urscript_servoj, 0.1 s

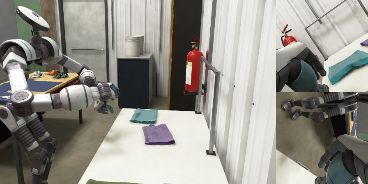R joints 70 51 -50 92 -66 84 26, 690 -194 937, 39 68 -62, -92 31 -24, 25, tips 22 36 153, 30 81 154, 6 81 155. L joints 56 57 -65 132 -17 -70 82, 643 175 930, 57 0 -82, -82 0 -57, 22, tips 21 -37 153, 30 -79 155, 6 -80 154. Torso joints 487. Base. Camera 1095 -1747 1502, -13 96 -26, 99 13 0
servoj([1.2272, 0.8829, -0.8763, 1.5981, -1.1529, 1.4688, 0.4475]) # right
rq_move(202) # right
set_thumb([0.022, 0.036, 0.153]) # right
set_index([0.030, 0.081, 0.154]) # right
set_middle([0.006, 0.081, 0.155]) # right
servoj([0.9849, 0.9961, -1.1372, 2.3065, -0.2901, -1.2184, 1.4319]) # left
rq_move(207) # left
set_thumb([0.021, -0.037, 0.153]) # left
set_index([0.030, -0.079, 0.155]) # left
set_middle([0.006, -0.080, 0.154]) # left
set_torso([0.487])
set_base([0.000, 0.000, 0.0000])

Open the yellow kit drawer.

set_thumb([0.022, 0.036, 0.154]) # right
rq_move(206) # left
set_index([0.030, -0.080, 0.155]) # left
set_middle([0.006, -0.080, 0.155]) # left
set_base([-0.006, -0.004, 0.0008])
